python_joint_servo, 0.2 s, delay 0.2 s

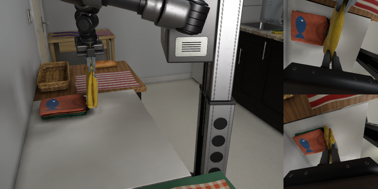R joints 105 21 -107 108 -66 13 72, 484 -108 213, -4 15 -99, -96 -27 0, 8. L joints 106 8 -106 112 -64 6 119, 450 17 214, 4 -15 -99, -96 -27 0, 8. Torso joints 799. Base. Camera 224 1140 574, 1 -92 -40, -100 0 -2
right.servo_j([1.830, 0.373, -1.864, 1.887, -1.160, 0.222, 1.253])
right.gripper.move(0.008)
left.servo_j([1.857, 0.146, -1.852, 1.947, -1.108, 0.104, 2.079])
left.gripper.move(0.008)
torso.move(0.799)
base.move(0.000, 0.000, 0.000)

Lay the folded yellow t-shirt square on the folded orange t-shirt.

right.servo_j([1.799, 0.335, -1.885, 1.775, -1.150, 0.228, 1.180])
right.gripper.move(0.006)
left.servo_j([1.824, 0.158, -1.881, 1.873, -1.096, 0.100, 1.992])
left.gripper.move(0.004)
